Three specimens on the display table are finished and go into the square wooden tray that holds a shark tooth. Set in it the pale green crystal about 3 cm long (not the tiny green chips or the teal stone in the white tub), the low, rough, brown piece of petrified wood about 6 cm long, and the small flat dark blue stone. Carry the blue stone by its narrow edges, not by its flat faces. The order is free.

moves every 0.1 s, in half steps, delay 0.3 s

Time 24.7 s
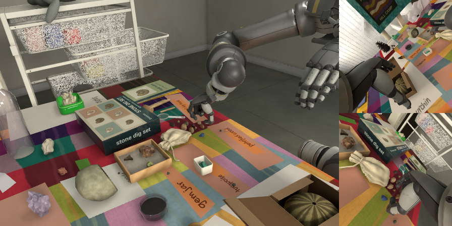C528 R513610436500600500429500570017t514519590i514560592m505537562r492533556l482533550e543566497 L566564375500600500587500550081t513510603i518411604m503410605r489410602l476412586e620523314

R498548500500504500500t500501500i500499500m500500501r500501500l501500500e501508494
R500542500t500501499i500497499m500500501
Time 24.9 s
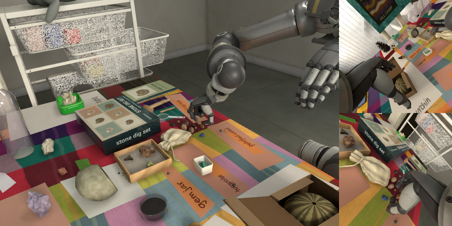C528 R513612436500600500429500570015t514520590i514558592m505537562r492533556l482533550e543566497 L566564375500600500587500550081t513510603i518411604m503410605r489410602l476412586e620523314

R500528500t501506498i501493498m500500499r500501498l500500499
R500516500t500499501i500501501m500501500r500499500l500500501
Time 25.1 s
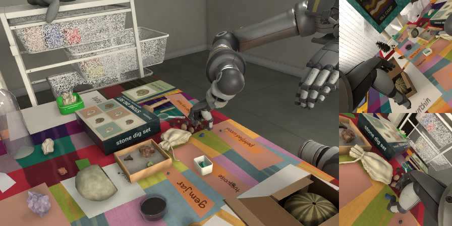C528 R513617436500600500430500571010t514523590i515554590m505537561r492533555l482533549e543566497 L566564375500600500587500550081t513510603i518411604m503410605r489410602l476412586e620523314

R500508500t500499501m500500501r500499500
Rm500500501r500500501l500500501
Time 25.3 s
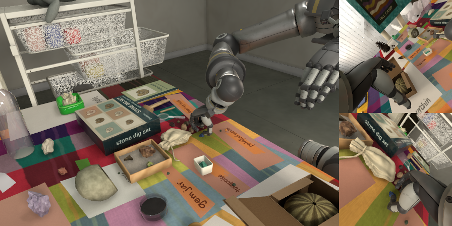C528 R513621436500600500431500572010t514523590i515554591m505536563r492534555l483533550e543568496 L566564375500600500587500550081t513510603i518411604m503410605r489410602l476412586e620523314

hold
hold
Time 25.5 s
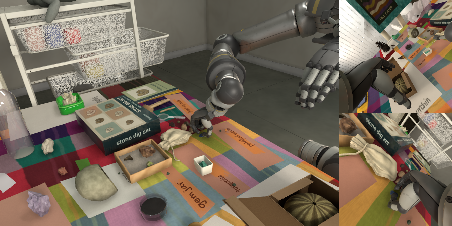C528 R513622436500600500431500572006t514525589i515552590m505537562r492534555l482533550e544568496 L566564375500600500587500550081t513510603i518411604m503410605r489410602l476412586e620523314

Ri500499500
Rt500503501i500496500
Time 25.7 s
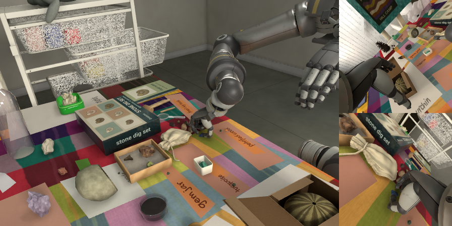C528 R513622436500600500431500572010t514523590i515555592m505537563r492534555l482533550e544569496 L566564375500600500587500550081t513510603i518411604m503410605r489410602l476412586e620523314

Rt500504501i500495500
Rt500504500i500495500
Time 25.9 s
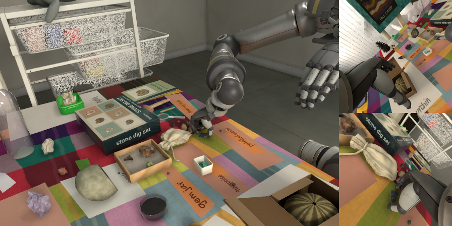C528 R513622436500600500431500572010t514523590i515555592m505537562r492534555l482533550e544569496 L566564375500600500587500550081t513510603i518411604m503410605r489410602l476412586e620523314

Ri501495500
Rt501502500i501495500
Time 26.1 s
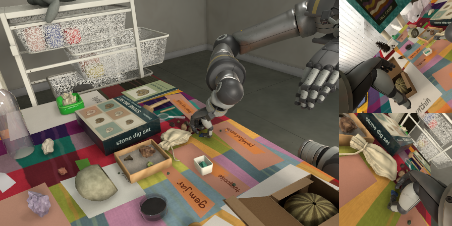C528 R513622436500600500431500572008t514524591i515553592m505537562r492534555l482533550e544569496 L566564375500600500587500550081t513510603i518411604m503410605r489410602l476412586e620523314

Ri501495500
Rt500499499i500499499
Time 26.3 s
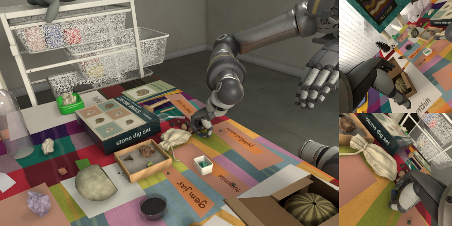C528 R513622436500600500431500572004t514527591i515550592m505537562r492534555l482533550e544569496 L566564375500600500587500550081t513510603i518411604m503410605r489410602l476412586e620523314

Rt500501498i500498498m500500498r500500499l500500498
R500492500m500500497r500500498
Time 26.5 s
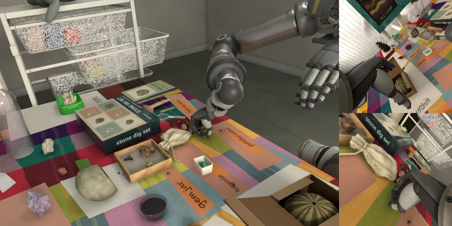C528 R513622436500600500431500572003t514527591i516548592m505537562r492534555l482533550e544569496 L566564375500600500587500550081t513510603i518411604m503410605r489410602l476412586e620523314

R500480500t500504499i500497499
R496460497500496500500m500500497r500500498l500500498
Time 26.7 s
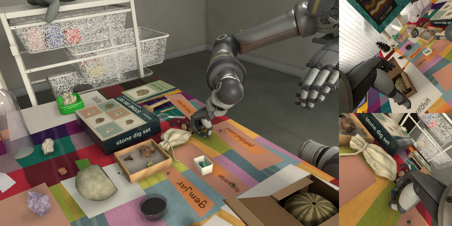C528 R513622436500600500431500572003t515527591i516547592m505537562r492534555l482533550e544569496 L566564375500600500587500550081t513510603i518411604m503410605r489410602l476412586e620523314

R493444493500488500500r500500498
R480442485500476500500
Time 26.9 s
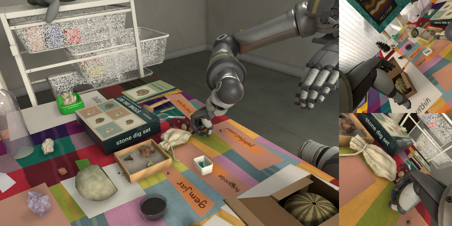C528 R513621436500600500431500572003t514526590i515547591m505537560r492534554l482533549e544568496 L566564375500600500587500550081t513510603i518411604m503410605r489410602l476412586e620523314

R461450473500468500500l501501499
R446466463500464500500e486474484
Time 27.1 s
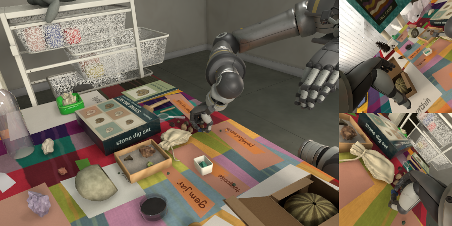C528 R512616435500600500429500570003t514527591i515547592m505537559r492534553l482533548e543567496 L566564375500600500587500550081t513510603i518411604m503410605r489410602l476412586e620523314

R438484453500462500500e485480478
R434496451500460500500e487490474
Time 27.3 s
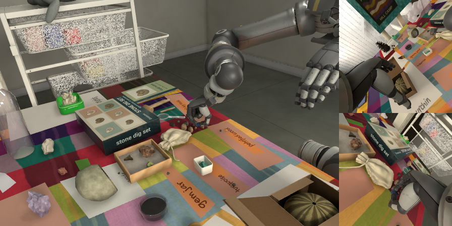C528 R509610433500600500422500563003t514527591i515547592m505537558r492534552l482533547e543564497 L566563375500600500587500550081t513510603i518411604m503410605r489410602l476412586e620523314

R434500451500462502500e489494472
R436500453500462502500
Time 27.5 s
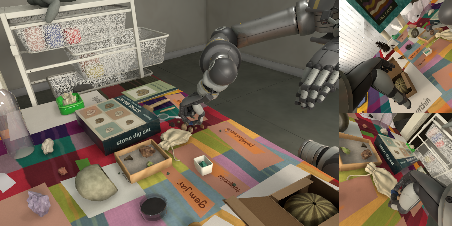C528 R503607429500600500414500551003t514527591i515547592m505537558r492534552l482534546e541561495 L566564375500600500587500550081t513510603i518411604m503410605r489410602l476412586e620523314

R436500453500462500500
R434500453500462500500
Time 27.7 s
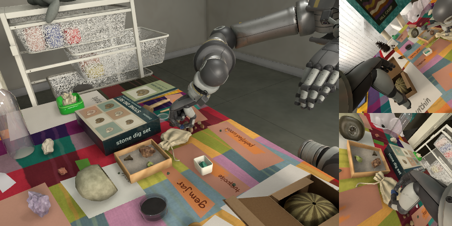C528 R496607423500600500407500538003t514527591i515547592m505537558r492534552l482534546e540560492 L566564375500600500587500550081t513510603i518411604m503410605r489410602l476412586e620523314

R434500451498462500500
R436502451498462502500e491494461
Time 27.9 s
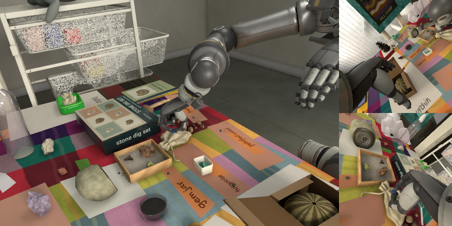C528 R489607418500600501403500524003t514527591i515547592m505537558r492534552l482534546e538560489 L566563375500600500587500550081t513510603i518411604m503410605r489410602l476412586e620523314

R438506454500462502500e492492457
R450516463500470500500
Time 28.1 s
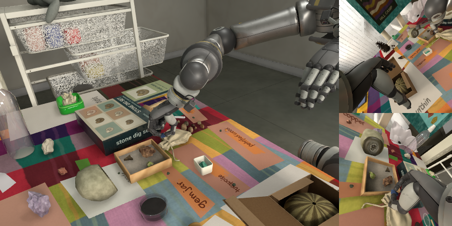C528 R481607413500600501401500510003t514527591i515547592m505537558r492534552l482534546e537560485 L566564375500600500587500550081t513510603i518411604m503410605r489410602l476412586e620523314

R469524478500478500500
R483522490500488502500
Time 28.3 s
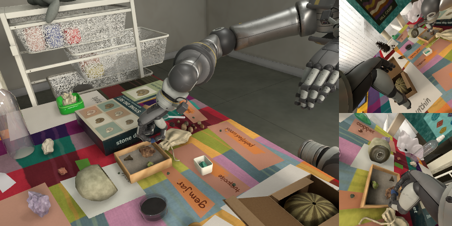C528 R474607408500600500400500496003t514527591i515547592m505537558r492534552l482534546e536559480 L566564375500600500587500550081t513510603i518411604m503410605r489410602l476412586e620523314

hold
hold
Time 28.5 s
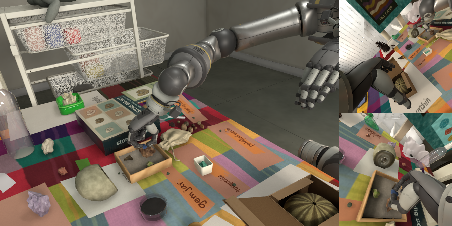C528 R470609404500600500401500486003t514527591i515547592m505537558r492534552l482534546e536559475 L566564375500600500587500550081t513510603i518411604m503410605r489410602l476412586e620523314

R502504500
R500514500
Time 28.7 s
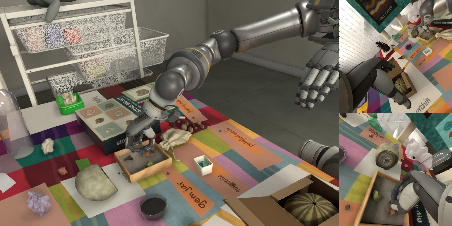C528 R468611403499600500402499482003t514527591i515547592m505537558r492534552l482534546e536560474 L566564375500600500587500550081t513510603i518411604m503410605r489410602l476412586e620523314

R500524500
R500530500
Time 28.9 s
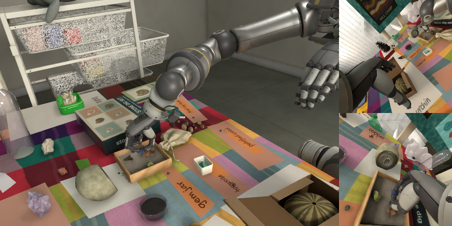C528 R468611403499600500402499482003t514527591i515547592m505537558r492534552l482534546e536560474 L566564375500600500587500550081t513510603i518411604m503410605r489410602l476412586e620523314

R500530500
R500522498500498500500
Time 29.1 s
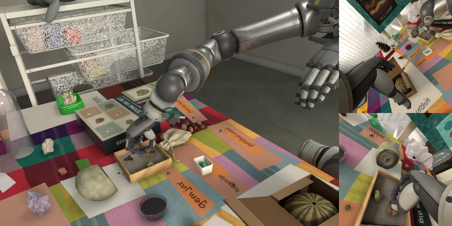C528 R468613403499600500402499482003t514527591i515547592m505537558r492534552l482534546e536561473 L566564375500600500587500550081t513510603i518411604m503410605r489410602l476412586e620523314

R500516500
hold
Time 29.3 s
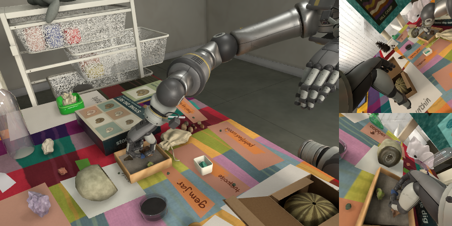C528 R468616403499600500402499482003t514527591i515547592m505537558r492534552l482534546e536562473 L566564375500600500587500550081t513510603i518411604m503410605r489410602l476412586e620523314

hold
R500500500
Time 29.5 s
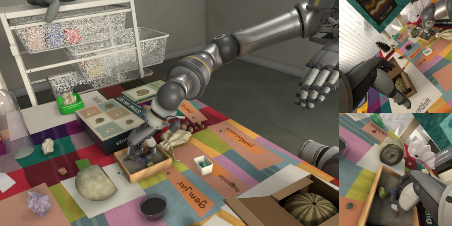C528 R468618403499600500402499481003t514527591i515547592m505537558r492534552l482534546e537563472 L566564375500600500587500550081t513510603i518411604m503410605r489410602l476412586e620523314

hold
R500500500t500503498i500498499
